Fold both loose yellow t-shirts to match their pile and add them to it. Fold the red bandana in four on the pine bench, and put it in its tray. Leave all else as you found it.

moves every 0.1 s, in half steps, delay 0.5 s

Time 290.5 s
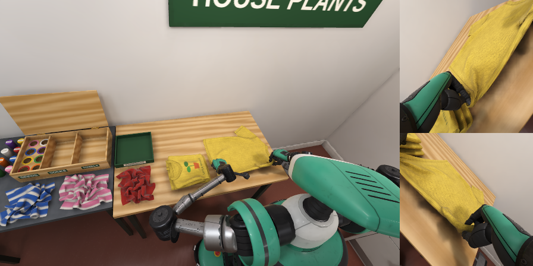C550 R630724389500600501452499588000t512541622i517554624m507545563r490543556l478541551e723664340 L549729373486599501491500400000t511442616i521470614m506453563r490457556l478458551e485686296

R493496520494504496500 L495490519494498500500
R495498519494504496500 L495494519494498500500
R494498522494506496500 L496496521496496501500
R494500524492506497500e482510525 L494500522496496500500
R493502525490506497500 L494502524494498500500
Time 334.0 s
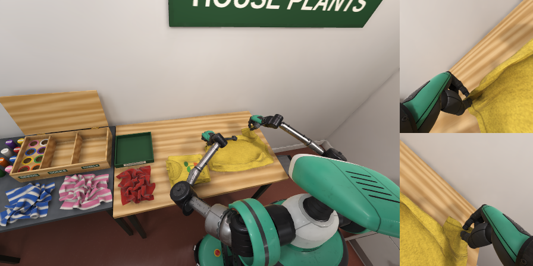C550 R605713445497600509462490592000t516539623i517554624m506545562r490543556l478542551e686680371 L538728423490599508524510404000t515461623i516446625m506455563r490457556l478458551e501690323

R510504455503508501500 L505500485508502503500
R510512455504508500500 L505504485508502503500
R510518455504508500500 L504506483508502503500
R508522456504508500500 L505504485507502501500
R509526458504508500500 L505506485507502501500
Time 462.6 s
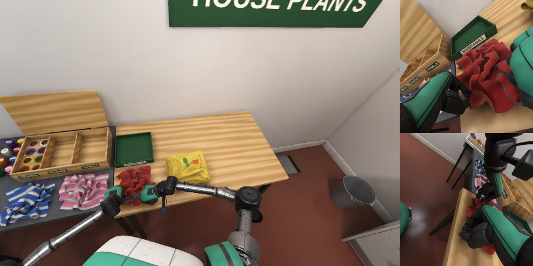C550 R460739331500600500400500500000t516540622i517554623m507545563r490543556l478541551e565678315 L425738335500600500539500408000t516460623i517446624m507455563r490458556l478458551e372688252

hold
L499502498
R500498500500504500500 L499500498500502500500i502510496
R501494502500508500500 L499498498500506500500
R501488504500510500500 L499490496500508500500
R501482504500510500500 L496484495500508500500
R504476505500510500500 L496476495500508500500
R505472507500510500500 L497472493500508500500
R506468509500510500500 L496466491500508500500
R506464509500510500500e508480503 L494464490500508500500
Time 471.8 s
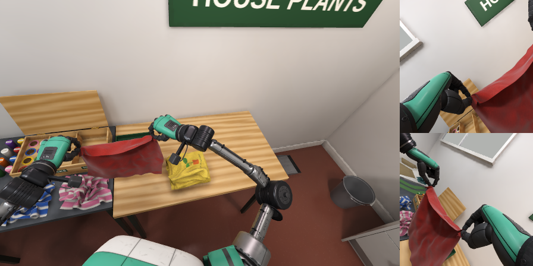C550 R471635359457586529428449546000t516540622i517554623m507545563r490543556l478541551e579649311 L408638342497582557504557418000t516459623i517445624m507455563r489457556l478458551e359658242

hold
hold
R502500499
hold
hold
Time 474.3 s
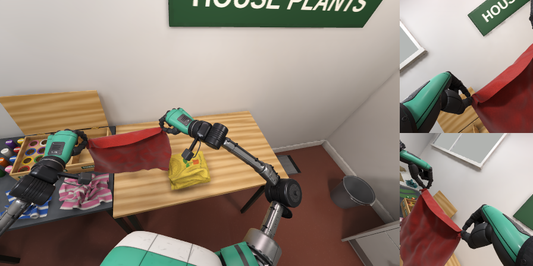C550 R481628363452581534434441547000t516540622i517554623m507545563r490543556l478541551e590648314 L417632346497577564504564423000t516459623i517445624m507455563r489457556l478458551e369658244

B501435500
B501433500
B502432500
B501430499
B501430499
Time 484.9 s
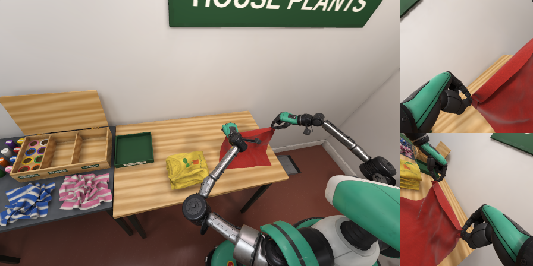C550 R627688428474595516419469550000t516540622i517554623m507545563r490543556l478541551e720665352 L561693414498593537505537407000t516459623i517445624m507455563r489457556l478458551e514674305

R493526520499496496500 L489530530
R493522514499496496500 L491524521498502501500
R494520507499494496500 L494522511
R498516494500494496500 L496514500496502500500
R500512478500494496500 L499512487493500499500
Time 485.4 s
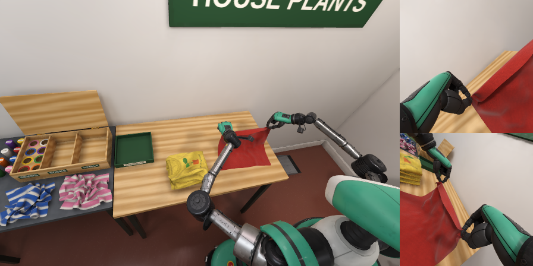C550 R625696435475596513416472546000t516540622i517554623m507545563r490543556l478541551e713667356 L558702424498593536504536407000t516459623i517445624m507455563r489457556l478458551e518676309

R503510460499494496500 L502506473491500499500
R506510446496492495500 L506508461489502500500
R508510439498492494500 L506508457489502500500
R508510439498492494500 L505510455489502500500
R506516439498492494500 L505512455487500499500
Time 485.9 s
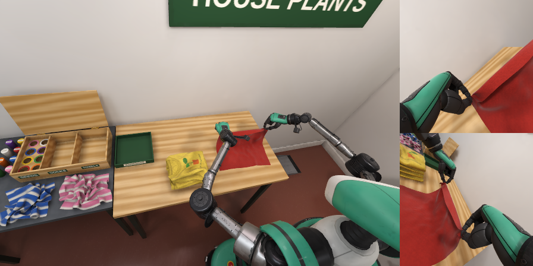C550 R624701437478597511413475543000t516540622i517554623m507545563r490543556l478541551e708669358 L556708428499595532503532405000t516459623i517445624m507455563r489457556l478458551e521677311

R506520439495490493500e530494484 L503514454485500500500
R506524439495490493500 L505518455485500500500e485492484
R505526442497490493500 L505522453483500500500
R504532445497490493500 L506524457482500499500
R505538448497490493500 L505530459482500499500
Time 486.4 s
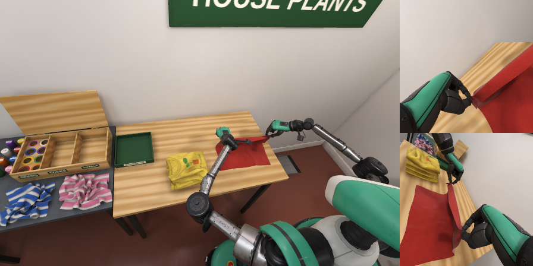C550 R625704423481598509410479538000t516540622i517554623m507545563r490543556l478541551e715669354 L557710417499597524502524403000t516459623i517445624m507455563r489457556l478458551e517677307

R505542453497488493500 L505534464485500500500
R503542460497490493500 L504536468485500500500
R502530473498494494500 L503526480
L501508491496500500500
hold
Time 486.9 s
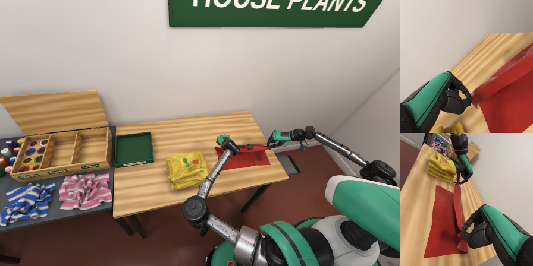C550 R627711408487599505406486530000t516540622i517554623m507545563r490543556l478541551e722669349 L558716405500599510502510401000t516459623i517445624m507455563r489457556l478458551e514677303

hold
hold
hold
hold
R497498499
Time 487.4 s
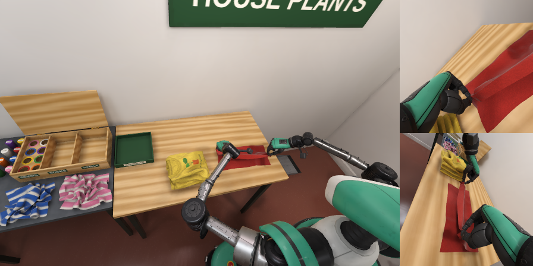C550 R627718401491600503404490525000t516540622i517554623m507545563r490543556l478541551e724671347 L559722399500600502502502400000t516459623i517445624m507455563r489457556l478458551e513678302

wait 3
R500502500500498500500 L499502498
R499514496499496496500 L498510490496500500500
R496528491498494494500 L495520483491498499500
R494536490499492492500 L494526479489496500500
R494536491499490492500 L494526479487496501500
R494532491498490490500 L495524483487496499500
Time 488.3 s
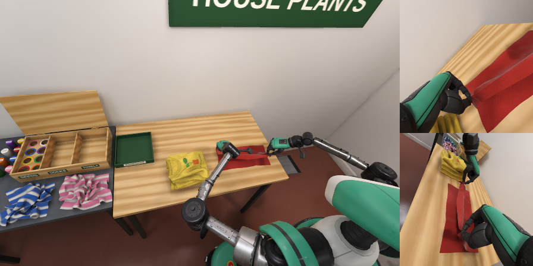C550 R627718401491600503404490525000t516540622i517554623m507545563r490543556l478541551e724671347 L559722400500600502502502400000t516459623i517445624m507455563r489457556l478458551e513678302

R497530493498492490500 L494522485488498498500
R496526495500494494500 L495522487491498499500
R496524495500494496500 L495520487
R496524495500494496500 L496518489498496501500
R499522496500496496500 L496518489498496501500
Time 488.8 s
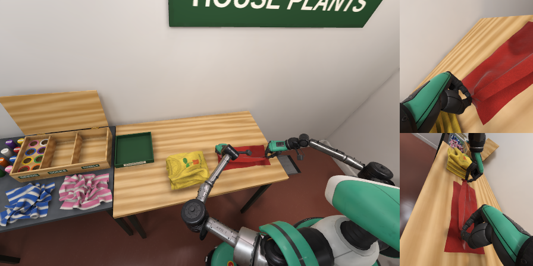C550 R626724399495600501402495519000t516540622i517554623m507545563r490543556l478541551e721673349 L558726395500600495504495400000t516459623i517445624m507455563r489457556l478458551e513679301

R499522496499496496500 L496518491
R499520498499496496500 L495516493497498499500
R497518499499494496500 L496514495497498499500
R497514499 L496512495
R499508498501498497500 L499508496498498501500
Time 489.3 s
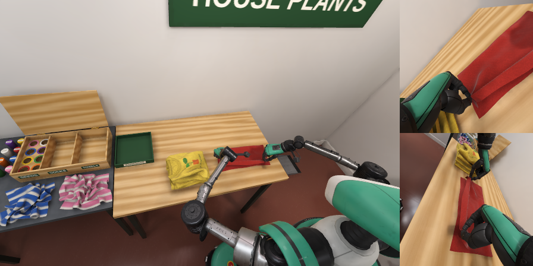C550 R625731398501600500401501513000t516540622i517554623m507545563r490543556l478541551e718675350 L557732392500599488506488401000t516458623i517445624m507455563r489457556l478458551e513680300

hold
R500498500
hold
hold
hold
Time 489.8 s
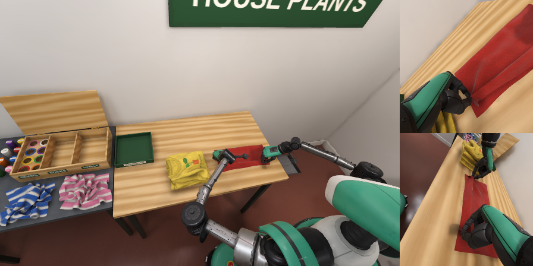C550 R625736397504600499401504509000t516540622i517554623m507545563r490543556l478541551e715677351 L556736390501599487508486401000t516458623i517445624m507455563r489457556l478458551e513681299

R500500500499500503500 L499500498504500500500
R503502501500500504500 L499502496509500501500
R503504501500500506500 L498504494513500501500
R504502500 L500502496513500501500
R504502499501498502500 L500500496509500501500t500491497
R504500499501498502500t501507498i501493498 L500500496t500492497i501509497
Rt501506498i501494498 L499500496503500501500t500495498i500506498m500500502r500501502l500501501e493492494
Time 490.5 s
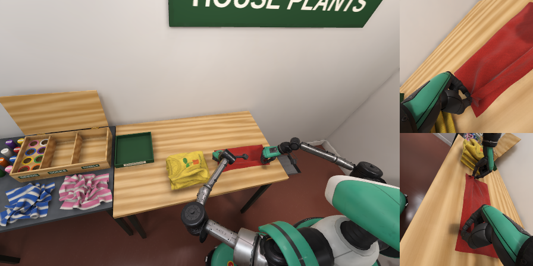C550 R625737397505600500401505509000t516540622i517554623m507545563r490543556l478541551e715677351 L556736390501599487509487401000t516458623i517445624m507455563r489457556l478458551e513681298

R504500500501498502500i501495498 L500500496504500500500t499503500i499499500m500501507r500501504l501502505
R504500500t500502499i500498499m500500502r500499502l500500501 L500498496t500510502i499492502m500500507r500502508l500501506
R506500500500498500500t500496501i500504501m500499504r500499503l500499503 L500500494502500499500m500501509r500501505l501502507
R506500500500498500500t500490502i499509502m500498509r500498508l500499505 L498500494503500501500t500510502i499492501
R506500500t500491502m500499506r500499505l500499504 L500500496t500504501i500497500r500500502
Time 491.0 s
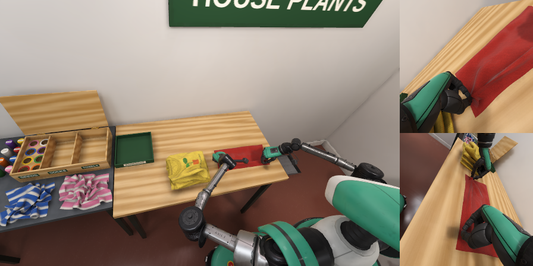C550 R626737397501600500400501508000t515540622i517554624m507545563r490543556l478541551e717677350 L555737389500600495509495401000t516458623i517445624m507455563r489457556l478458551e511682295

R506500500499498503500t500490501i499509501 L500500496503500501500t500506500i499494500
R506498500i499505500m500500502r500500502l500500502 L500498496r500500502
R506498500500498500500 L498498494502500499500r500500502
R506496500m499500502r500500502 L499498496i500499500
R504496500m499500502r500500502l500500501 L499498496r500501501
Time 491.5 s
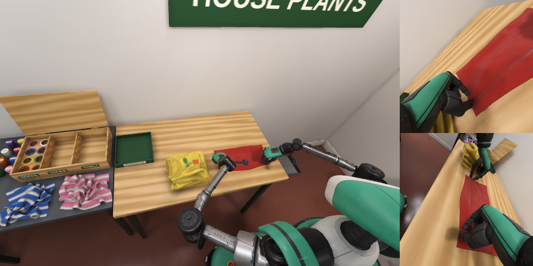C550 R627738397501600500400501507000t515537623i516558624m507544567r490542559l478541554e717678349 L555737388500600498509498400004t515467624i516439626m507456573r490459563l478461558e510681293

R504494500m500500502 L500494496500502500500
R506490500m500500502r500499501 L500488494500508500500
R509482501r500499501e509486501 L499482492500512500500
R509474501l501499502 L501476491500516500500
R508470503 L501470491500516500500
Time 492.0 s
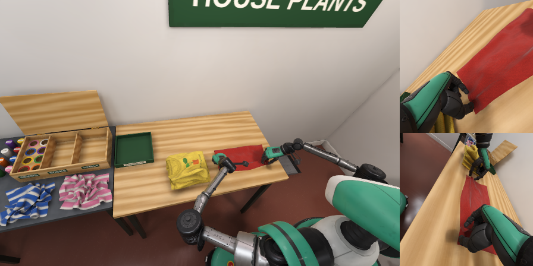C550 R628737397500600500400500505012t515527624i515566625m507543572r490541564l478540557e718677349 L555737387500600500509500400012t515472624i515434626m507456574r490459565l479461559e509681292

R505468502l501499501 L501468491500516500500
R505468502 L501470491500518500500t500501500i500499500
R503468501 L501474493500524500500
R501470502500498500500t500499500i500501500 L502478495500530500500
R498474505 L503482497500532500500
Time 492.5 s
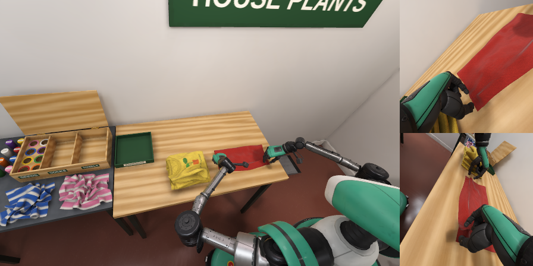C550 R630734398500600500400500505013t515527624i515567625m506543574r490540566l478540558e720675349 L555734386500600500502500400012t515472624i515434626m507456574r490460566l479461559e508679290

R497476508500498500500 L505482496500532500500t500501500i500499500
R495474509500498500500 L507482497499532498500
R493472509500496500500t500499500i500501500 L507482497499532498500t500501500i500499500
R491474510 L510484498500532500500t500501500
R489476511500498500500 L510486498500534500500i499499500
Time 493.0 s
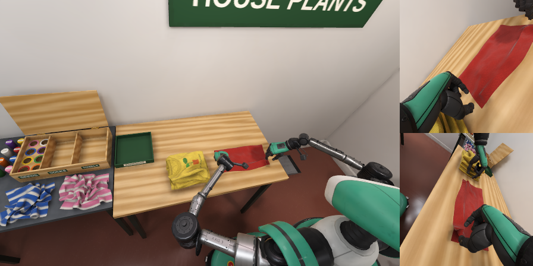C550 R631726398500600500400500505013t515527624i515567625m506543574r490540566l479539560e721673349 L555727384499600500482500402013t515473624i515433626m507456574r490460566l479461559e505676287

R489476511500498500500 L511488500500534500500
R486474514t500499500i500501500 L513488499500534500500t500501500i499498500
R484476515500498500500 L513490501498532501500i500499500e505494517
R484478513500498500500 L513490501498530501500
R489486509500498500500 L509494501500520500500
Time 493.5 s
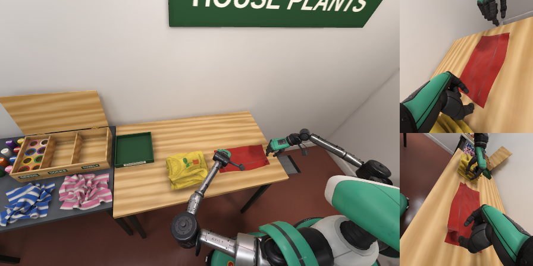C550 R630720401500600500400500502015t515526624i515568625m506543574r490540566l479539560e719671351 L557722383500600500455500410015t515474624i515432626m507456574r490460566l479461559e505674287

hold
R500498500
hold
hold
hold
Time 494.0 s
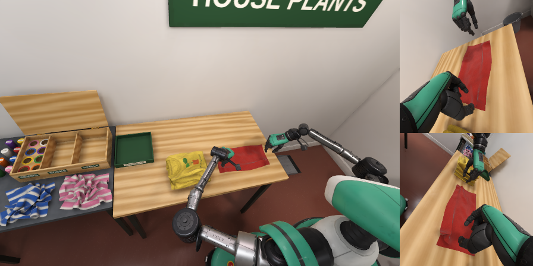C550 R626714404500600500400500501016t515525624i515569625m506543574r490540566l479539560e715670354 L560720383500600500432500427016t515475624i515431626m507456574r490460566l479461559e506673291

hold
L497500499
hold
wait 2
R501514491500498500500
R501526482500496500500
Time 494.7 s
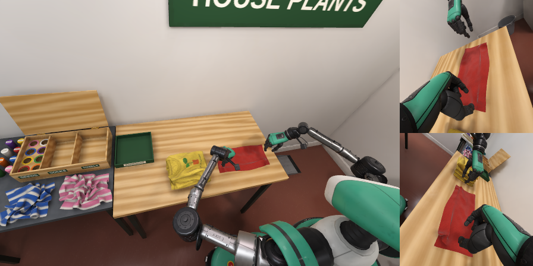C550 R625713405500600500400500500017t515525624i515569625m506543574r490540566l479539560e714670354 L560719383500600500429500429016t515475624i515431626m507456574r490460566l479461559e506673292

R501534476500494500500e510506492
R500530478500494500500t500501500i500499500
R501530480500496500500t500500501i499500500
R500530483500496500500
R500528485500496500500t500499500
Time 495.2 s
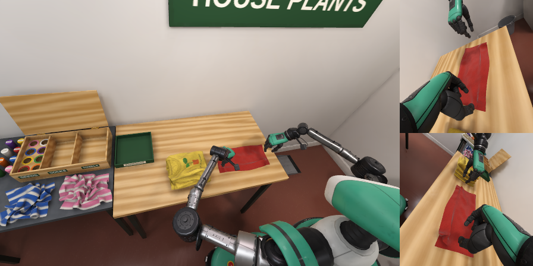C550 R626715403500600500400500499017t515525624i515569625m506543574r490540566l479539560e714670354 L560720383500600500429500429016t515475624i515431626m507456574r490460566l479461559e506673291

R499526487500494500500
R500526489500494500500
R501526491
R501526493500498500500
R501526497
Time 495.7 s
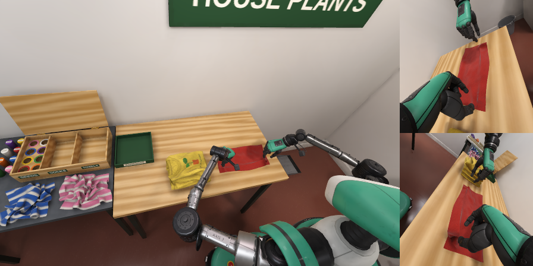C550 R626723399500600500400500495017t515525625i515569625m506543574r490540566l479539560e716672352 L560720383500600500429500429016t515475624i515431626m507456574r490460566l479461559e506673291

R499526498
R501528497
R501524497
R502520499
R499516498
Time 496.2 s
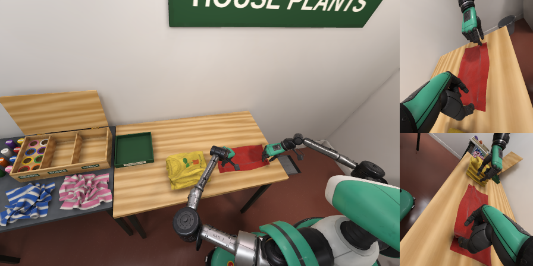C550 R626730396500600500400500492017t515524624i515569625m506543574r490540566l479539560e716675351 L560720383500600500429500429016t515475624i515431626m507456574r490460566l479461559e506673291

R499512498
hold
hold
Rt500502500i500498500
Rt500504499i500496499m500500499
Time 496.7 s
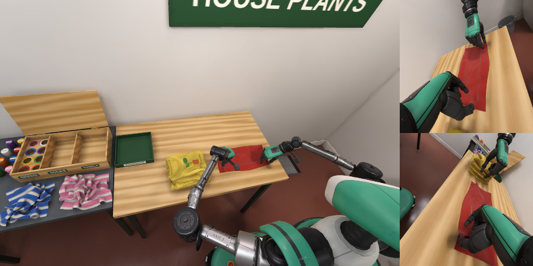C550 R626736396500600500400500492017t515524624i515569625m506543574r490540566l479539560e715677351 L560720383500600500429500429016t515475624i515431626m507456574r490460566l479461559e506673291

Rt500502500i500498500m500501500
Rt500503499i500496499m500500499
Rt500507499i501492499m500500497r500500497l500500498
Rt500499500i500501500m500500501r499500500l500500501
Rt500502500i500497500m500500501r500500499l500500499
Rt500498501i500503501r500500502l500500501
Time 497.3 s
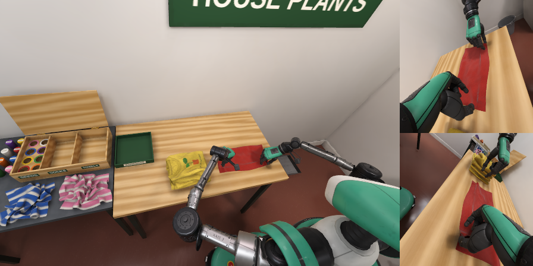C550 R626737396500600500400500492014t515526624i515567625m506543574r490540566l479539560e715678351 L560720383500600500429500429016t515475624i515431626m507456574r490460566l479461559e506673291

Rt500502500i500497500r500501500
Rt500500501i500500501r500500501
Rt500502500i500498500
Rt501507499i501493498m500500498r500500498l500500499
Rt500502500i500499500m500500501r500501500l501500500
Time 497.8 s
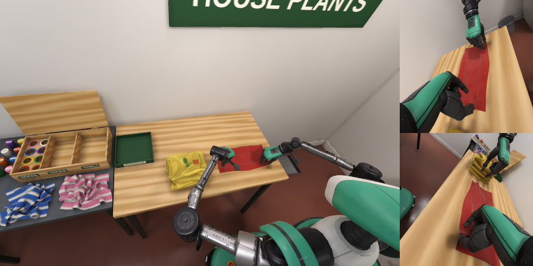C550 R626737396500600500400500492010t515529624i515564625m506543574r490540565l479539559e715678351 L560720383500600500429500429016t515475624i515431626m507456574r490460566l479461559e506673291

Rt500502500i500497500m500500501r500501500
Rt500504499i500495499m500500499r500500499l500500499
Rt500499500i499500500m500500501r500500501l500500501
Rt500504499i501497499m500500499r500500499l500500499
R497500499t499498501i499502501m500500501r500500501l500500501
Rt500499500
Rt500504499i500495499m500500499r500500499l500500499
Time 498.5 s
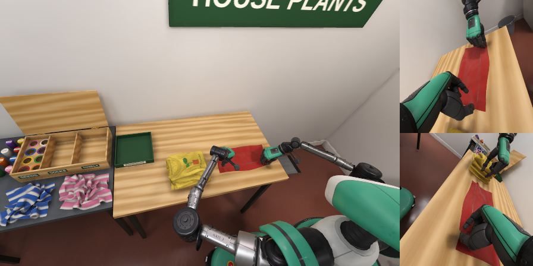C550 R626737396500600500400500492004t516533624i516560625m506543574r490541565l479539559e715678351 L560720383500600500429500429016t515475624i515431626m507456574r490460566l479461559e506673291

Rt500501500i500500501m500500501r500500501l501500500
Rt500502500i500497499m499500500r499500500
Rt500506499i501494498m500500498r500500498l500500499
Rt500501501i500499500m500500501r500500501l500500501
Rt500501500i500498500m501500500r501500500l500500501
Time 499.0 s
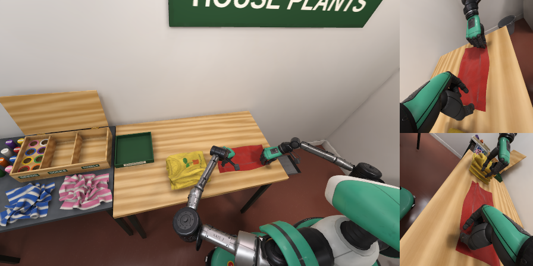C550 R625737396500600500400500492002t515534624i516558625m506543574r490540566l479539560e715678351 L560720383500600500429500429016t515475624i515431626m507456574r490460566l479461559e506673291

Rt500506498i501493498m500500498r500500499l500500499
Rt501512496i502487495r500500497l501500497
Rm500500497
Rm500500497r500500497l501501497
Rm500500497r500500497
Ri502488495m500500497l500500498
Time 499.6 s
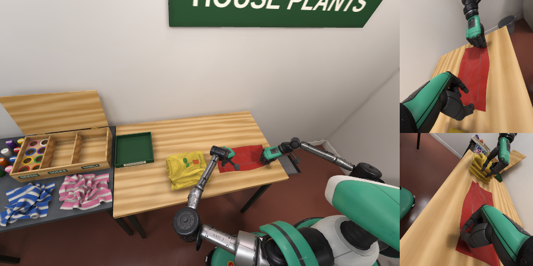C550 R625737396500600500400500492000t515538624i516554625m506543574r490540566l479539560e715678351 L560720383500600500429500429016t515475624i515431626m507456574r490460566l479461559e506673291

Rm500500497r500500497l500500498
R500498500499500498500m500500497l500500498
R498498501501502491500m500500497r500501497l500501498
R496496500501504482500m500500497l500501498
R496494500501506476500e478480520
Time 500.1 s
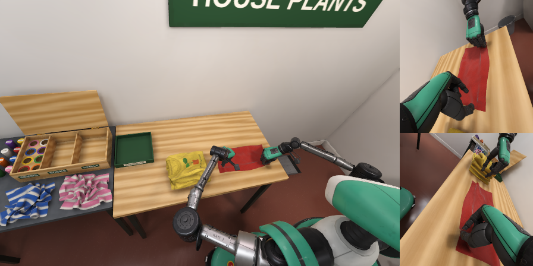C550 R625737396500600500400500492000t515539624i517553625m506544568r490540561l479540555e715678351 L560720383500600500429500429016t515475624i515431626m507456574r490460566l479461559e506673291

R496490500500506474500m500501498r499501499
R496486501500506474500t501511496r499501499l500501499
R496486501501506476500
R496484501501508476500r500501499
R496482501501508476500r500502499
R496478501500506474500
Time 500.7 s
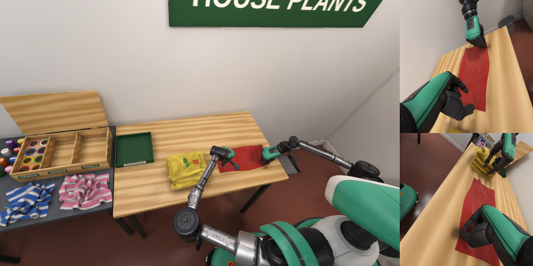C550 R625737396510599500401510494000t515539624i517553625m507544564r491541557l479541552e712676353 L560720383500600500429500429016t515475624i515431626m507456574r490460566l479461559e506673291

R496476501500506474500
R496474501500506474500
R498476501499506477500
R499484503500504485500
hold
